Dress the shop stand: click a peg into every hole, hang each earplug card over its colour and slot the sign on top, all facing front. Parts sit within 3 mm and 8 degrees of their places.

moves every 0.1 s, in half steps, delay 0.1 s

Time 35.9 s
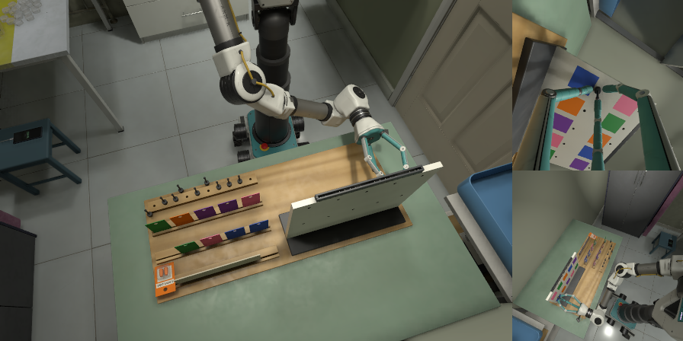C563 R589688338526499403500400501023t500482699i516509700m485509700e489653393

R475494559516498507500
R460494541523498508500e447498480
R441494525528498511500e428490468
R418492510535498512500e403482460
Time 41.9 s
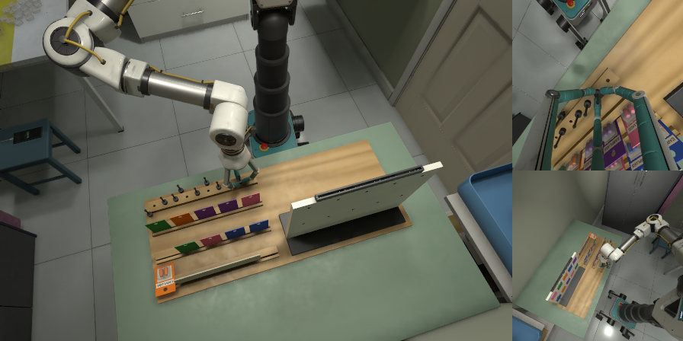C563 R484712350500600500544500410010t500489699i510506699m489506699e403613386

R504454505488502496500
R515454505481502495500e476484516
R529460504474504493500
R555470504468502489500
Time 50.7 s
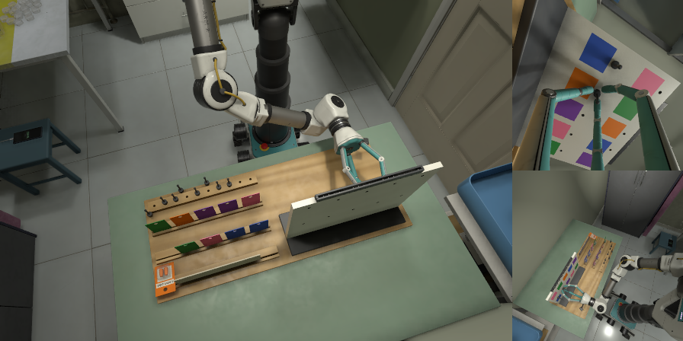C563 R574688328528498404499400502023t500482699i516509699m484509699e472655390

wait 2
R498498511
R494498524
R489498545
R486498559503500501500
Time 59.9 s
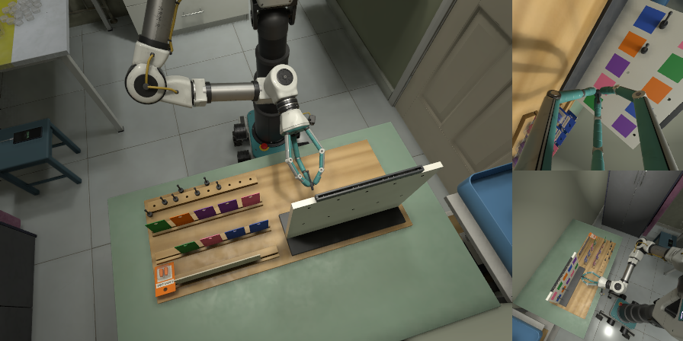C563 R539691339527535410513406468010t500489700i510506699m489506699e434653394

R584492491458502484500e589534504
R573492489463502486500e581528505
R553494482470502488500e565516501
R536498471477502490500
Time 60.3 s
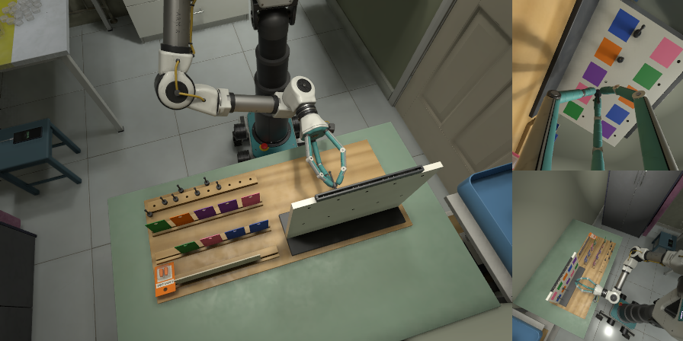C563 R552689336528510404504400491010t500489700i510506699m489506699e449658395

R519500467484500493500
R512498470
R505498481
hold
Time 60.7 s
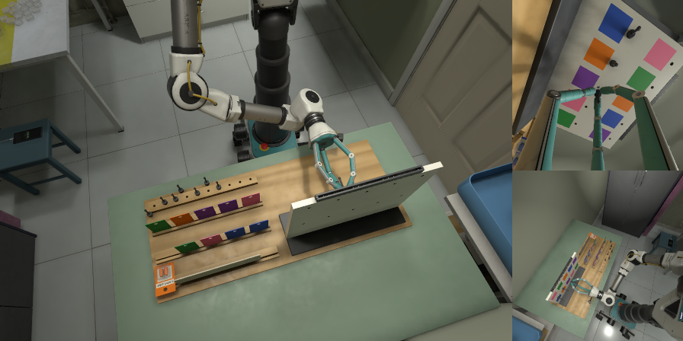C563 R556688331527500404500400500010t500489700i510506699m489506699e452658394

hold
hold
hold
R503498501
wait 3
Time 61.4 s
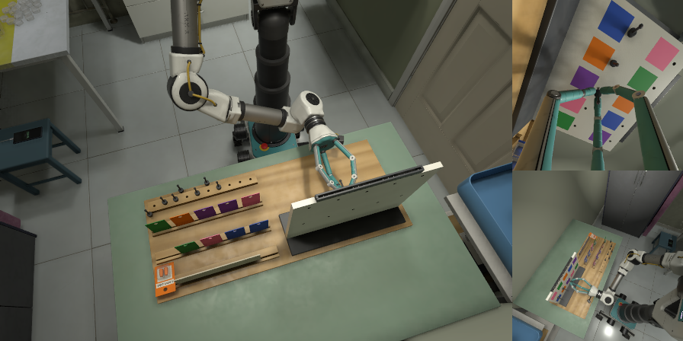C563 R556688330528500404500400500010t500489700i510506699m489506699e452658394

hold
R503498497498500501500
R505498492
R508498486496498500500
R508498486
R506498487
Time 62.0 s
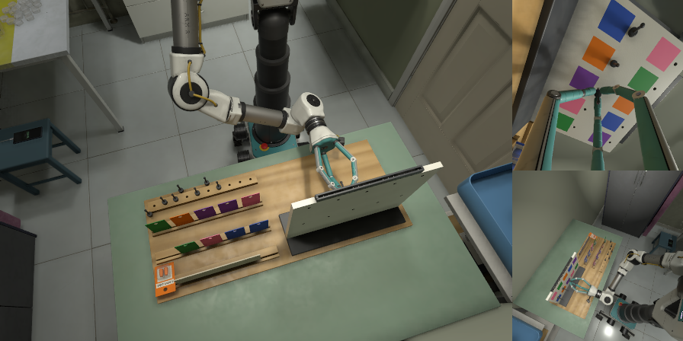C563 R557688328528499404499400501010t500489700i510506699m489506699e453657393

R505498490
R505496492
R505498492
R503498492
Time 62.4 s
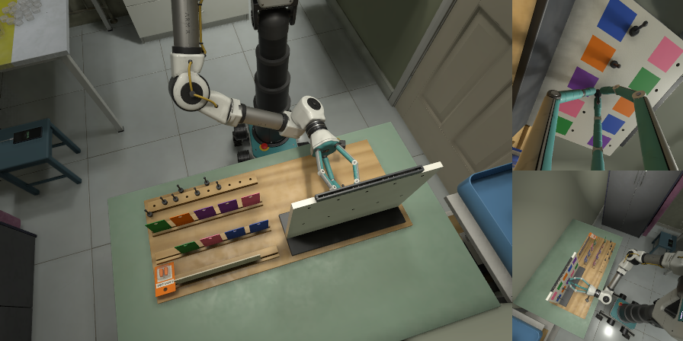C563 R557688326529498404499400502010t500489700i510506699m489506699e454657393

R503498492
hold
Ri490495496m508494497
Rt500509497i489494495m509493496
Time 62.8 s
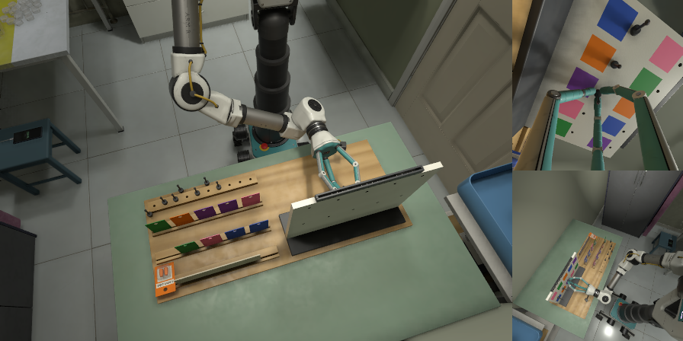C563 R558688325529498404499400502010t500489700i510506699m489506699e454657393

Rt500510497i487493495m511493496
Rt500511496i487492494m513492495
Ri487492495
R504498499498502501500
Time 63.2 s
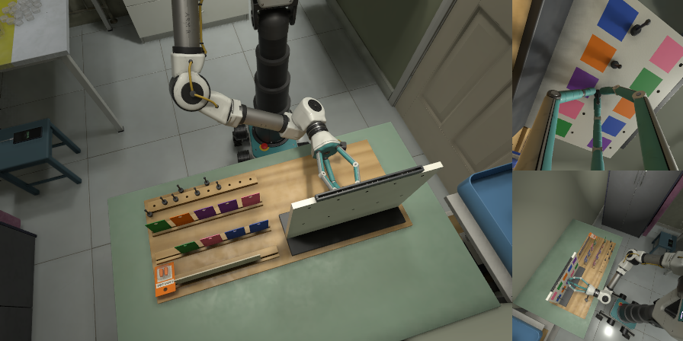C563 R558688325528498404499400501010t500490699i509506699m489506699e454657393

R509500495496508500500
R509500490493510498500
R510500488t500509497i489493496m511494496e527502498
R508498486i488492495m512493496
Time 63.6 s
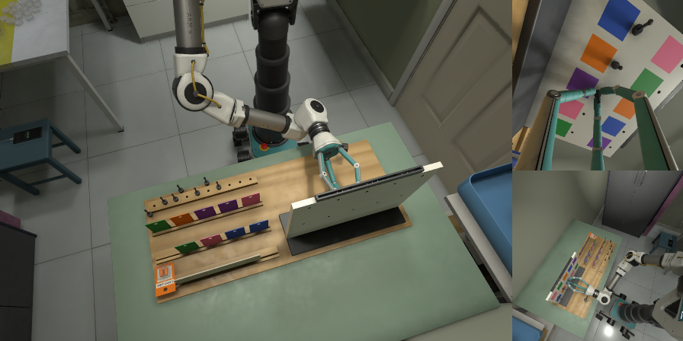C563 R558688324525496403499400504010t500490699i509506699m489506699e458658394

Rt500510497i487492495m513493495
R503496492
R504498499
R503498501
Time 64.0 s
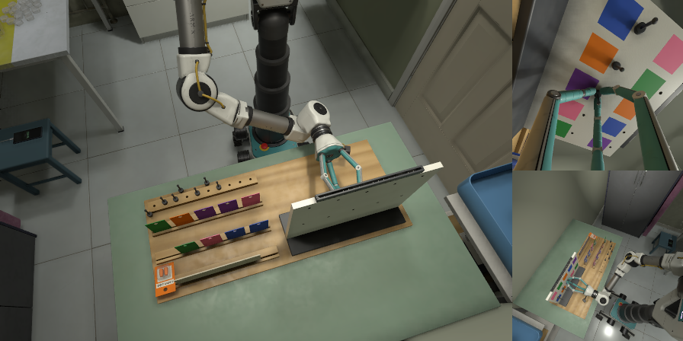C563 R559688323524495403499400505010t500490699i509506699m489506699e459658393

R501498504
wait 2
Rt500507498i491493497m509495497
hold
R501498504
Ri491494496
R501498504
hold
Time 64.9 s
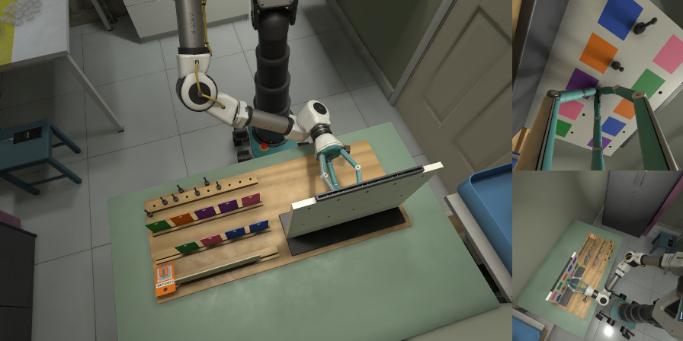C563 R558688323524495403499400505013t500489700i511507700m488507700e458658393

hold
Rt500504499i496497498m505497498
Rt500501500i500500501m500500501
Rt500499500i501500500m499501500
Rt500498500i501501500m499501500
Rt500498499i502501499m498501499
Rt500497500i502501500
Rt500494500i504502500m496502500
Rm497502500
Rm499501501
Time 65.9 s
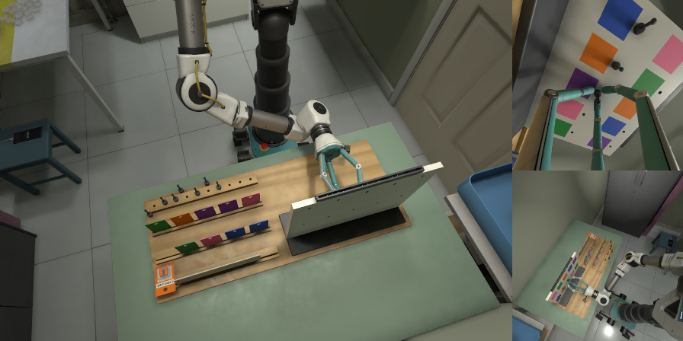C563 R558688324524495403499400505022t500483700i514508700m484509699e458658393

hold
Ri501500500
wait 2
R501498513
R497498525
R491498544
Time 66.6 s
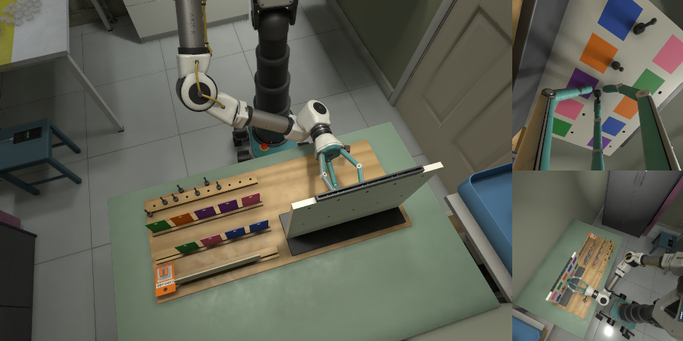C563 R558688324524495403499400505024t500481700i516509700m484509700e458658394

R485498557503500501500
R483496562508500503500e473508513
R478494555515500505500
R467494543524500506500
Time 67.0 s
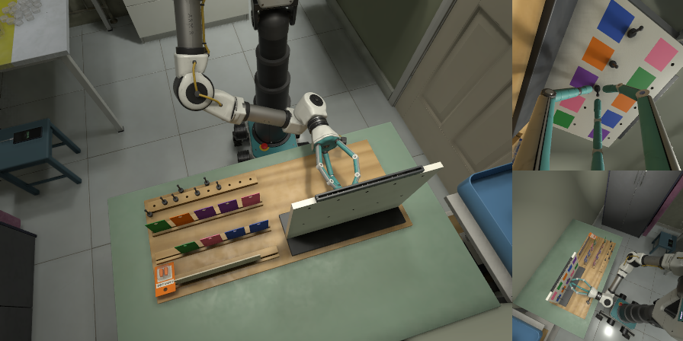C563 R556688333524498403500400502024t500481700i516509700m484509700e454660396

R449494528531500507500
R427492517538500509500e409476498
R413490512543500511500e397464495
R405488509546500513500e393456494
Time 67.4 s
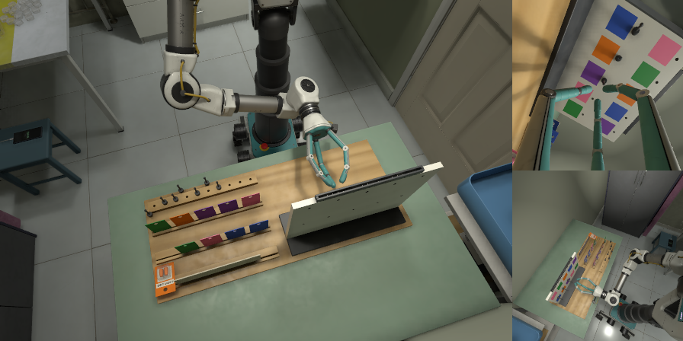C563 R546689338524517404504401483024t500481700i516509700m484509700e440657396

R403490509547500512500e392452499
R402490508547500512500e397446499
R404490507546500513500e401438499
R404490507546500514500e403432499
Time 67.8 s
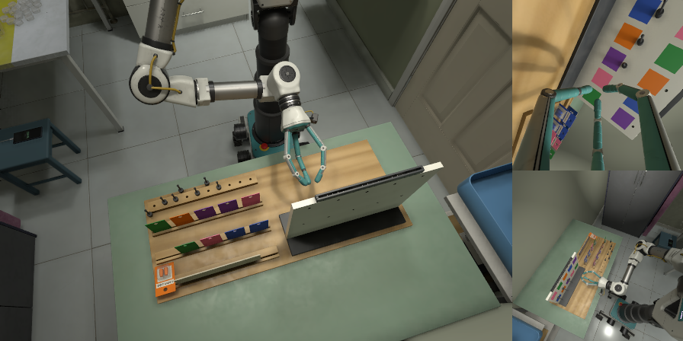C563 R529689339522544413511410457024t500481700i516509700m484509700e423648396

R404492507548500514500e408428501
R403492505547500512500e411422502
R403492505547500512500
R403492505547500512500
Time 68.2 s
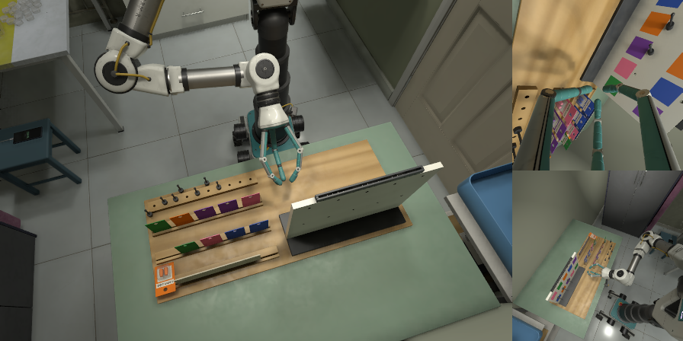C563 R513690341518568429518426435024t500481700i516509700m484509700e408636396

R405492504548498514500
R405494504548498514500
R405494502548500514500e440414510
R405496504550500513500e448416509
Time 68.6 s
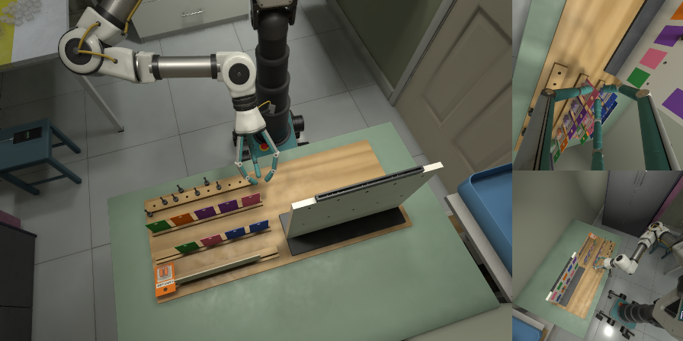C563 R496690342513586450523448418024t500481700i516509700m484509700e397622397

R405496502550500513500e456422508
R405496504547500512500e467434508
R412498504546500513500
R422498504540500510500
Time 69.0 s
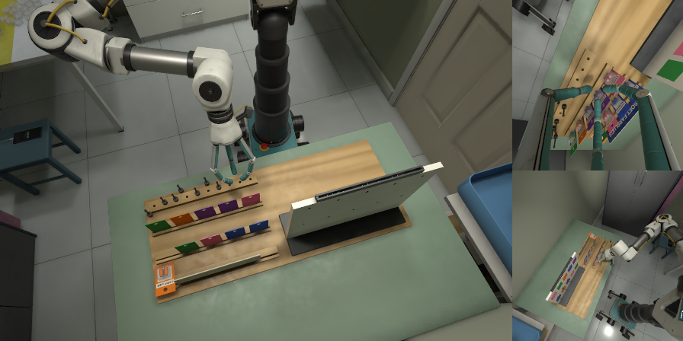C563 R479691344507597475526474407024t500481700i516509700m484509700e390610398

R437504503536500510500
R462516502529500508500
R481530501524500506500
R496536501515500505500
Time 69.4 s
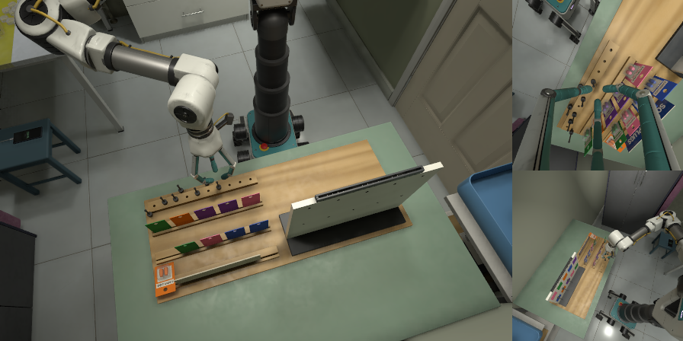C563 R468693345502600495527495404024t500481700i516509700m484509700e391608397

R501534502508500503500
R501520504
hold
R501500502
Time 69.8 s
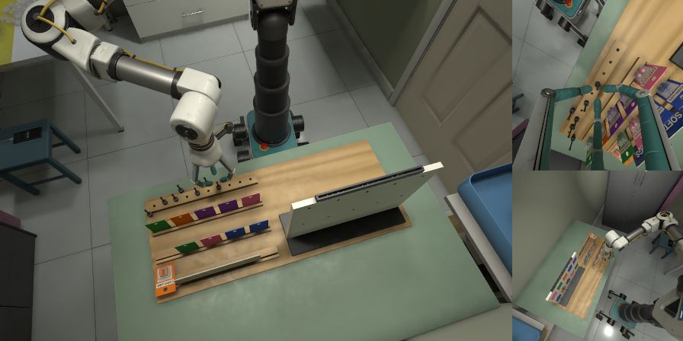C563 R467698345500600500527500404024t500481700i516509700m484509700e393610395

hold
hold
R503504501
R503514501
R503530503
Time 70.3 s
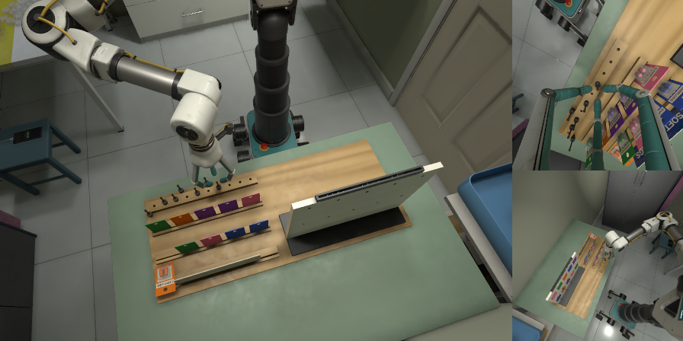C563 R468699345500600500527500404024t500481700i516509700m484509700e393610395

R501544504
R501554502
R501556502
R501546502
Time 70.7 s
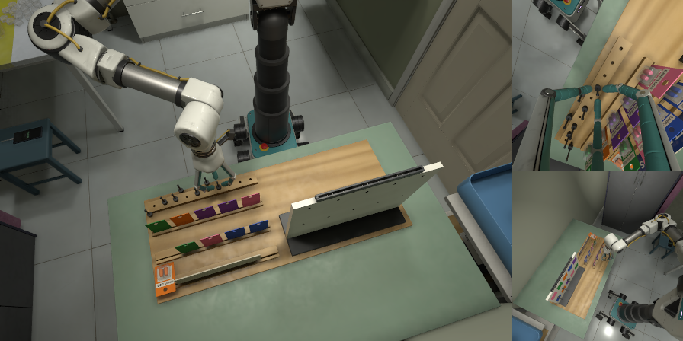C563 R467708345500600500527500404024t500481700i516509700m484509700e394614396

R503532503e503506501
R501516502
hold
hold
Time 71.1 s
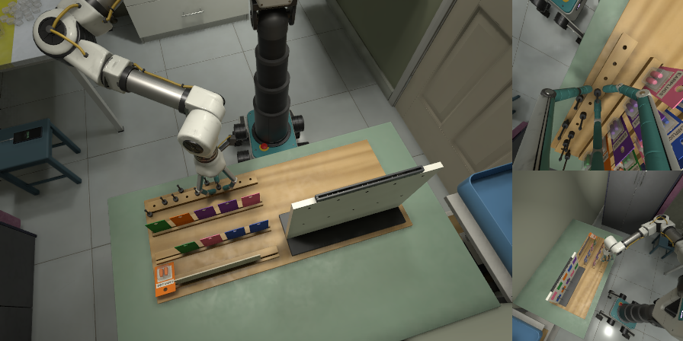C563 R467712345500600500527500404024t500481700i516509700m484509700e395615395

hold
hold
Rt500505500i495498500m505497500
R503498503
Rt500505500i495497500m505497500
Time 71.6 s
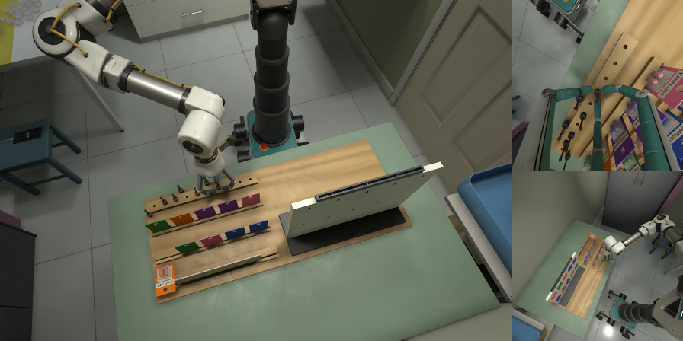C563 R467712345500600500527500404016t500485700i513508700m488507700e395615395

Rt500505500i495497500m505497500
Rt500505500m505497500
Rt500503499i496498498m504498498
R501498502t500506497i491495496m509495496
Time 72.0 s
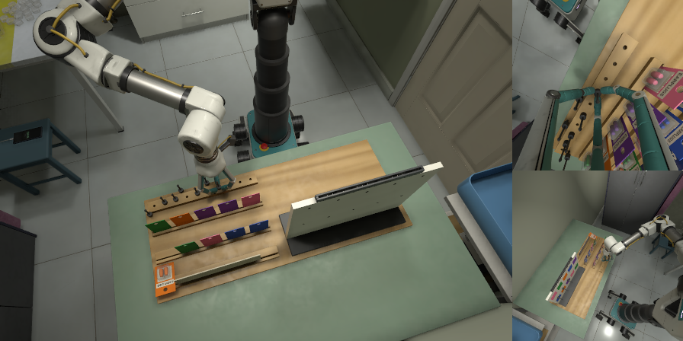C563 R468712345500600500527500404012t500488700i511507700m490506701e395615395

Rt500510495i486492493m514492493
Rt500511496i486491494m514491494
hold
Rt500510497m514492494
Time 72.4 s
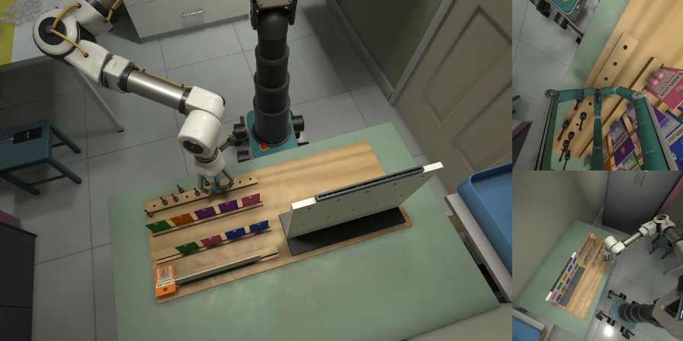C563 R467712345500600500527500404010t500488699i510506699m490506699e395615395

hold
hold
R501488502
R501478502
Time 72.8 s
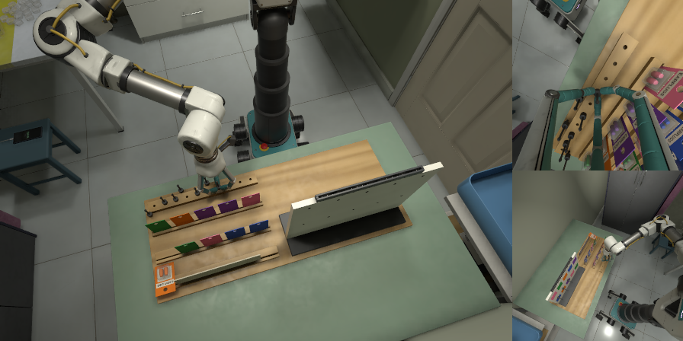C563 R467712345500600500527500404010t500488699i510506699m491506699e395615395

R501464504495500498500
R504456505489500498500
R513454506481500495500
R526458505474500493500
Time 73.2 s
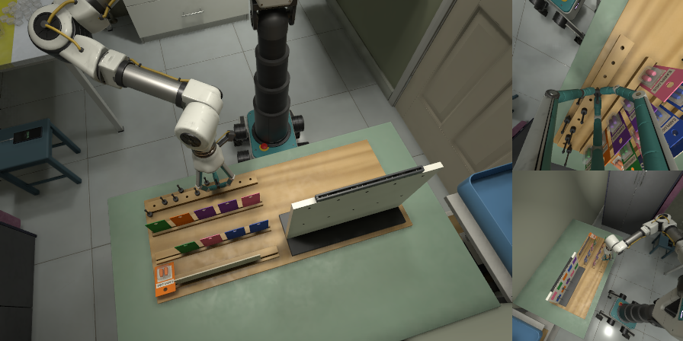C563 R468706345501600495527495404010t500488699i510506699m491506699e392613397

R546468504466500490500
R563476503462500489500
R579480504457500489500
R585482504454500487500
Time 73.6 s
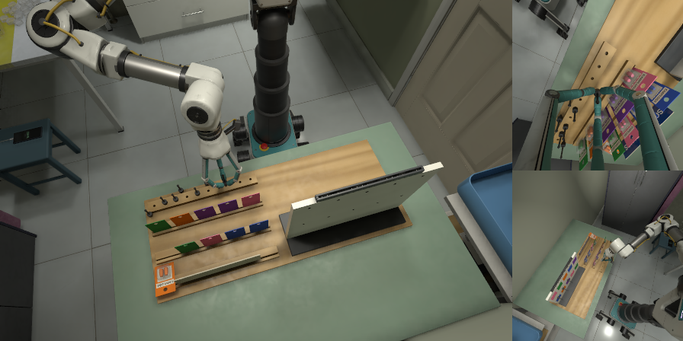C563 R477701344507596474526473407010t500488699i510506699m491506699e391616401

R589482502454500487500
R589484502454498486500e522554507
R586484501452500486500e527558504
R587484503452500486500
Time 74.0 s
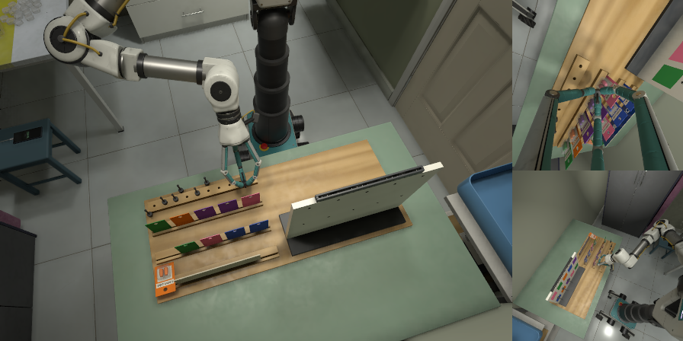C563 R492698342514586450523448418010t500488699i510506699m491506699e395625401

R589484502452500486500
R588484500453500488500
R587486499453500488500
R587486499452498486500e556566506
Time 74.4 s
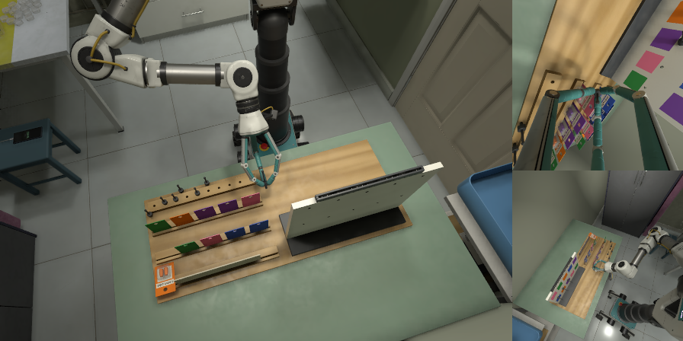C563 R507695341519568429518427435010t500488699i510506699m491506699e404638401

R587486499452498486500e559562507
R588488500454498486500e564560505
R587488499454500487500e571560505
R587488499454500487500e574556502
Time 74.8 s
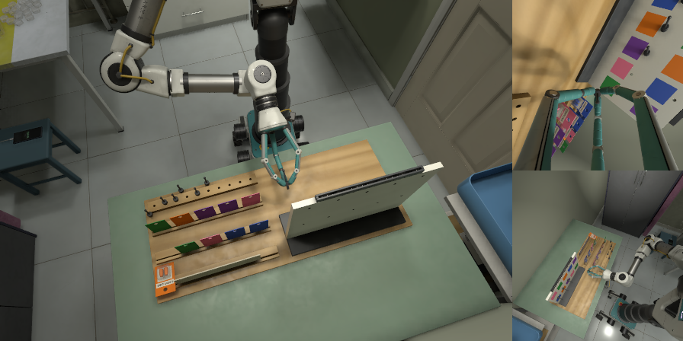C563 R522691339524545414512411456010t500488699i510506699m491506699e416649402

R585490493453500488500e575548501
R578490485452500486500e574540497
R562496472454500487500
R546500459459498488500
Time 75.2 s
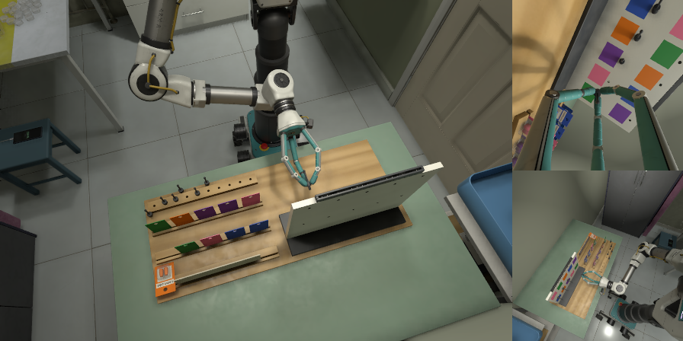C563 R535689336526519405505402482010t500488699i510506699m491506699e429657402

R531502452467498491500
R521500453474498493500
R515500460
R510498470
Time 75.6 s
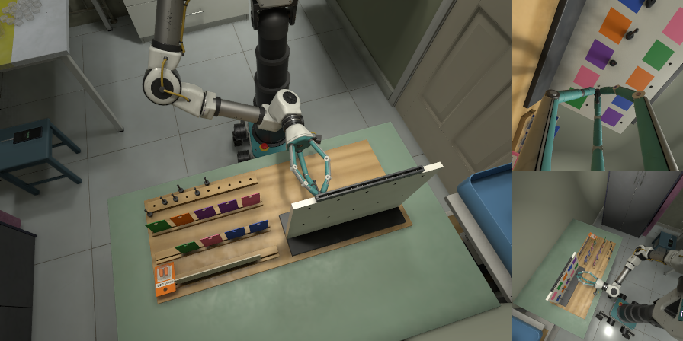C563 R539688328527501404500400499010t500488699i510506699m491506699e435658400

R505498481497500499500
hold
hold
hold
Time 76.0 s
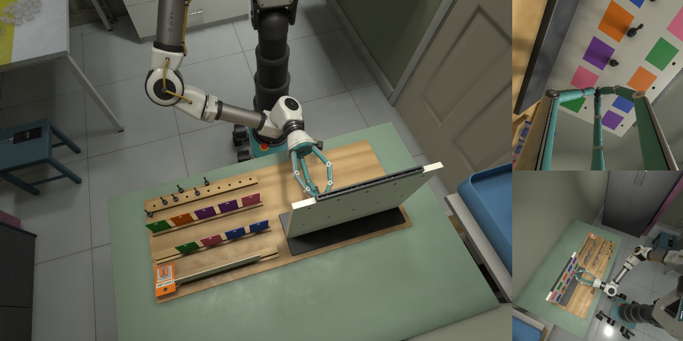C563 R540688326527500404500400500010t500488699i510506699m491506699e436658399

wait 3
R505496496m513491494e501494491
R506496489
R507494484
R507496484
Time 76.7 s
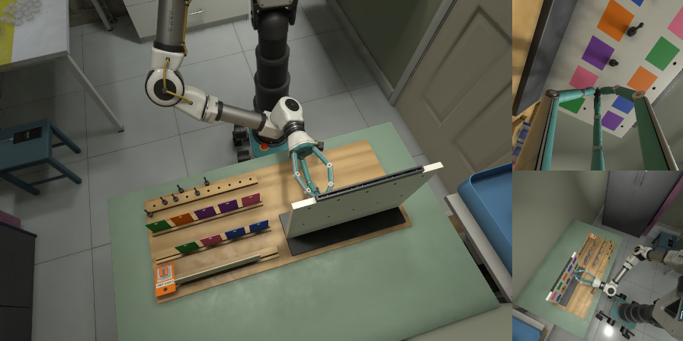C563 R540688324527500404500400500010t500488699i510506699m490505699e437657398

R506496487
R505498490
R505498492
R503498492
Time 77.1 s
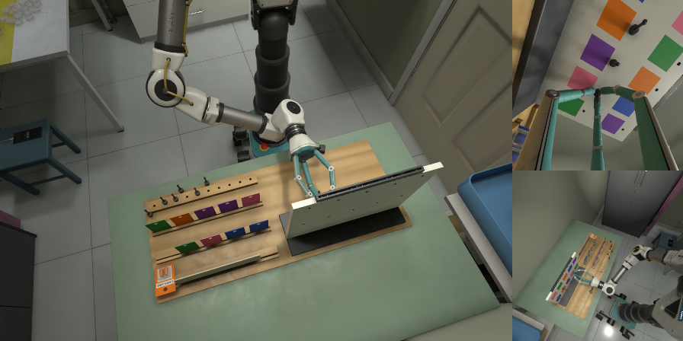C563 R541687322527500404500400500010t500488699i510506699m490505699e438657397

R504498494
R504498494
hold
hold
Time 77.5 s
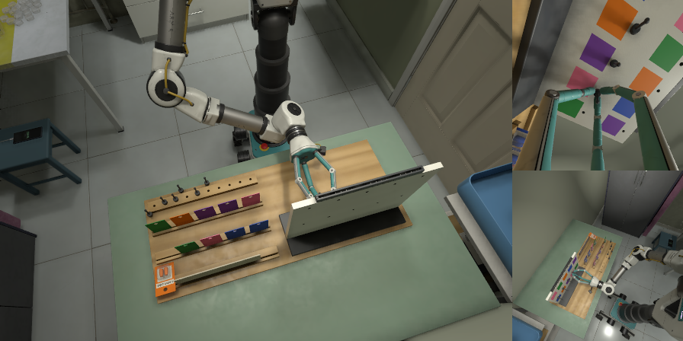C563 R541687321527500404500400500010t500488699i510506699m490505699e438657397

hold
R502498495498498501500
R503500490
R505500485496498500500
R507498484
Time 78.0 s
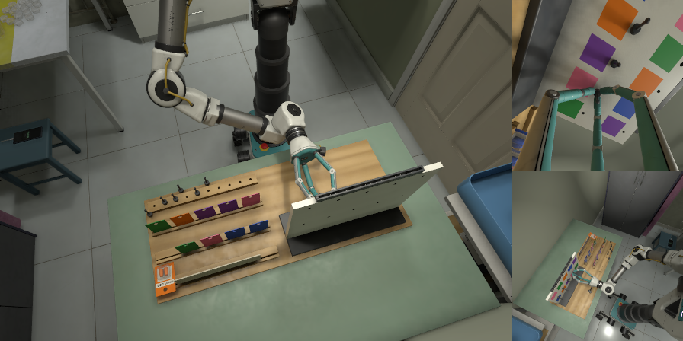C563 R542688320528500404500400500010t500488699i509506699m490505699e438657396

R506496487i488491495m514492495
R505496490500500500500
R502496495
R503496501
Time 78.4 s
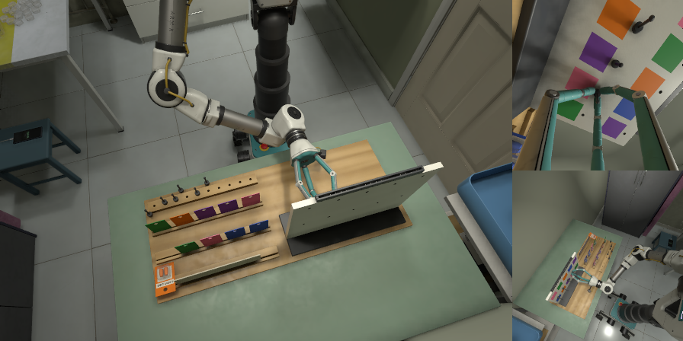C563 R542688318528499404499400501010t500488699i510506699m490505699e439657396

R501498504
R501498504
hold
hold
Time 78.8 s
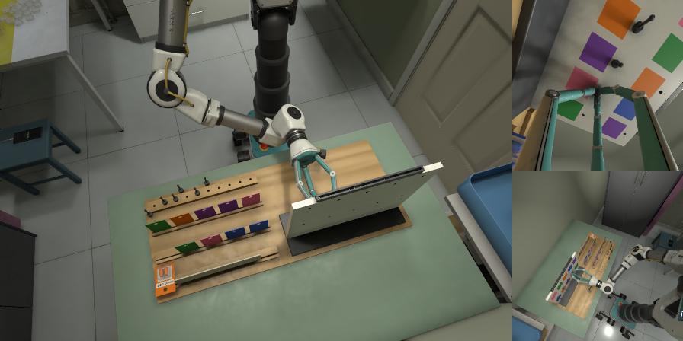C563 R542688318528499404499400501010t500488699i510505699m490505699e439657396

R501498504t500505498i494495497m507496497
Rt500501500i499500500m500500501
Rt500499500i501501500m499500500
Rt500499500i501501500m499501500
Rt500498500i502501500m499501499
Rt500497500i502501500m498501500
Rt500496500i504502500m496503500
hold
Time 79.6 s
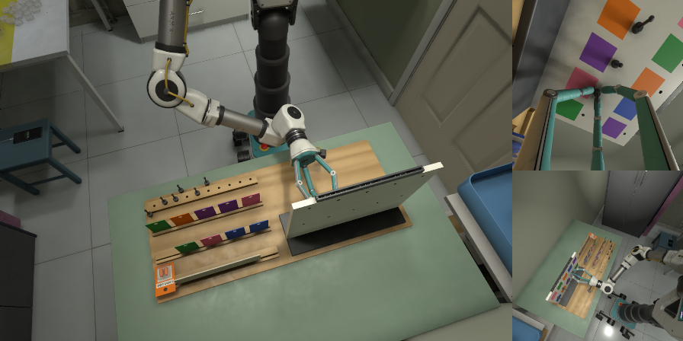C563 R542688319528499404499400501019t500483699i513508699m487508700e439657396

hold
hold
Ri501500500
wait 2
R498496511
R496496523e490498502
